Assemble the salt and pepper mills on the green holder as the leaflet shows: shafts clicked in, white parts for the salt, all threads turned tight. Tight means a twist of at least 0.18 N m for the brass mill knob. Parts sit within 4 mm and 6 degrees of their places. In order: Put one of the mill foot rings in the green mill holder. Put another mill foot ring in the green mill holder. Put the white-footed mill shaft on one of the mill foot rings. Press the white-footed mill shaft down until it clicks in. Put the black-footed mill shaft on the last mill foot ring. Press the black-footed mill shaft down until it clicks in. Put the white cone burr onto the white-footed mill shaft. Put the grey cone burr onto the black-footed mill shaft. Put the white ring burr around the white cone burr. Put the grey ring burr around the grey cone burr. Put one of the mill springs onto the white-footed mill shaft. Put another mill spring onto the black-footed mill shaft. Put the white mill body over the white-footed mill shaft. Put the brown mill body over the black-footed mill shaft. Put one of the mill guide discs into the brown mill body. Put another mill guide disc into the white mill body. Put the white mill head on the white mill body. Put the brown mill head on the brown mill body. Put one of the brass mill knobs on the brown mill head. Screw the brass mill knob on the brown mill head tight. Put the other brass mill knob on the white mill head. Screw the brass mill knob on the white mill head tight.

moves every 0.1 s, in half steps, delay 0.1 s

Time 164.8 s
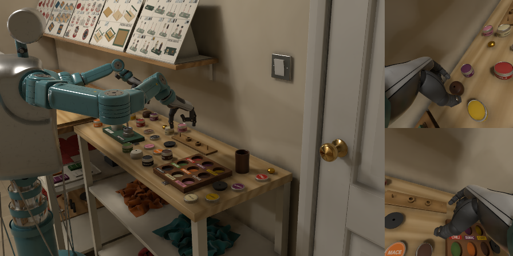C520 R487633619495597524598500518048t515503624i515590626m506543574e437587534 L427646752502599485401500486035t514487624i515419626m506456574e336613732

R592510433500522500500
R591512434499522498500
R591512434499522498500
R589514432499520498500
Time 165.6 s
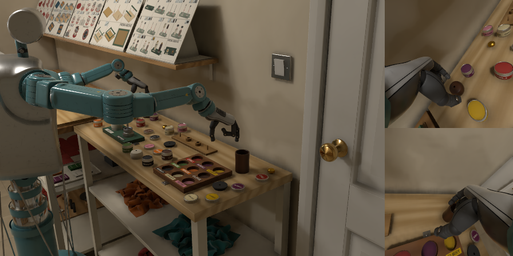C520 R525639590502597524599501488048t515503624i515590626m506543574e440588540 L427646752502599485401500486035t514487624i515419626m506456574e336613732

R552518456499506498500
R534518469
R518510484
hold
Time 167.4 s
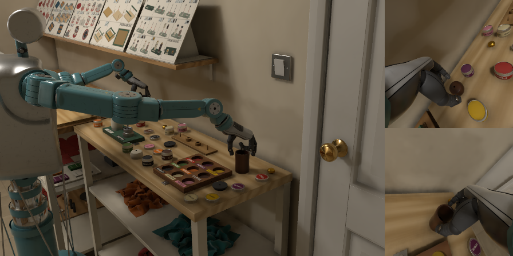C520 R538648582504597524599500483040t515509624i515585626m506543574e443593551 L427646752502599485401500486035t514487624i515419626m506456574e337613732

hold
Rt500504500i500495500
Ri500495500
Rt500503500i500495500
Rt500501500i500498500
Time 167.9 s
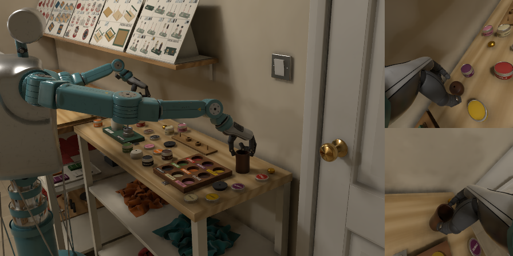C520 R538649581504597524599500483031t515514624i515578626m506543574e443593552 L427646752502599485401500486035t514487624i515419626m506456574e337613732

R498496501t500505499i501494499m500500498
R497482502t500508499i501493499m500500497
R492464506m500500497
R474448519500498500500t501509499i501492499m500500497
R455438534500494500500m500500497
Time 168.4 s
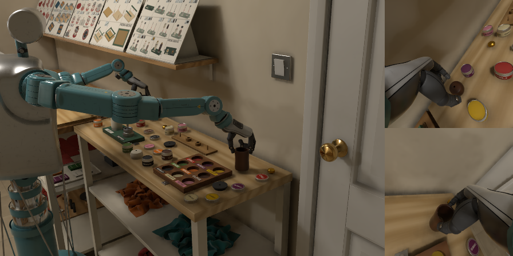C520 R537645582504597524599500483030t515515624i515577625m506543571e443591550 L427646752502599485401500486035t514487624i515419626m506456574e337613732

R438440547500490500500m500500497
R425448557501488502500
R417456563501486502500i500492499m500500497e484480462
R414460565500484500500e489480473
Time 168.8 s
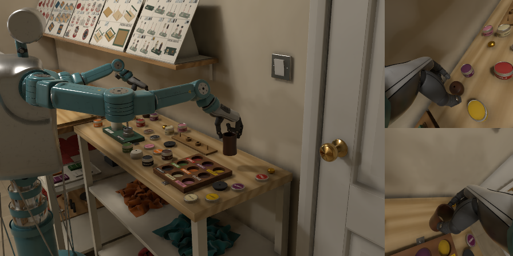C520 R525633591503597524599500489030t515515624i516577625m506543568e440587539 L427646752502599485401500486035t514487624i515419626m506456574e337613732

R412468566498482501500m500500497e490486480
R412472566500480503500e493492488
R412472566501480502500e496492491
R412474566501480502500m500501499e500492500
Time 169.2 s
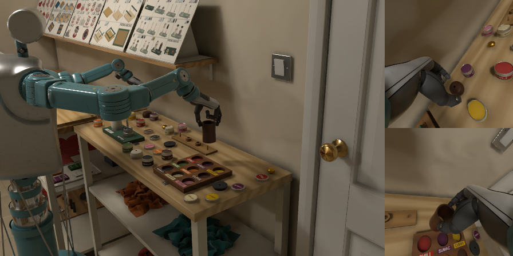C520 R507626605500597524600499501030t515515624i515577625m506543565e437584534 L427646752502599485401500486035t514487624i515419626m506456574e337613732

R411478568500480503500e502494503
R409478569501478502500e507492512
R409480566501478502500m500501499
R411480565501480502500
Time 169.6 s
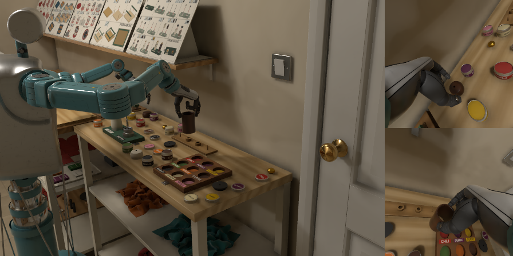C520 R488621619497597524599499515030t515515624i515577625m506544564e438582535 L427646752502599485401500486035t514487624i515419626m506456574e337613732

R409480566498480501500
R411478568498478501500
R412478569501478502500
R413480568501480502500e519486551
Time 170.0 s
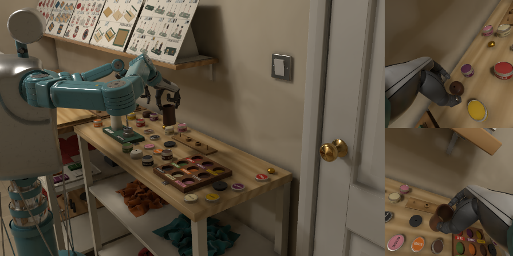C520 R468616632493597523595500530030t515515624i515577625m506545563e441581541 L427646752502599485401500486035t514487624i515419626m506456574e337613732

R413478568500482500500e519482556
R413476568500482500500e518480567
R413478571500482500500
R416478571500484500500
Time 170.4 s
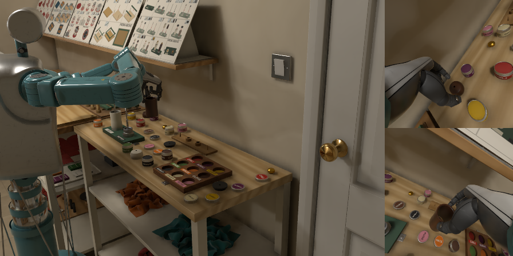C520 R450611647490597522590500543030t515515624i515577625m506545563e445578554 L427646752502599485401500486035t514487624i515419626m506456574e337613732

R417478573501484502500
R418480574501486502500
R426488568e496480591
R436494558500496500500
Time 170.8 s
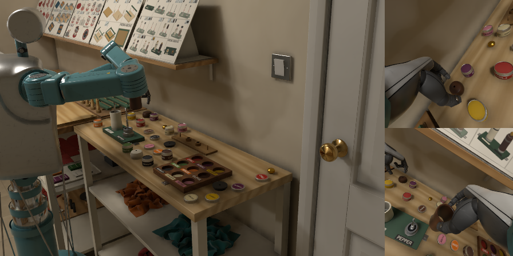C520 R432607662487597521585500553030t515515624i515577625m506545563e446575573 L427646752502599485401500486035t514487624i515419626m506456574e337613732

R454504542
R471514527
R487512512
hold
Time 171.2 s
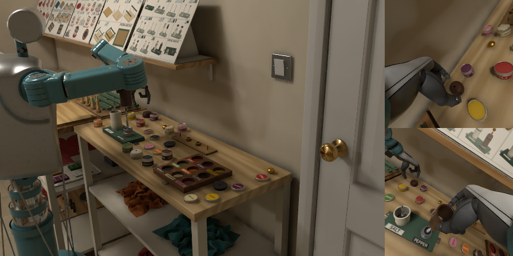C520 R421608671487597520584500554030t515515624i515577625m506545563e445573586 L427646752502599485401500486035t514487624i515419626m506456574e337613732

R500500500
hold
hold
R499518498
R499536498
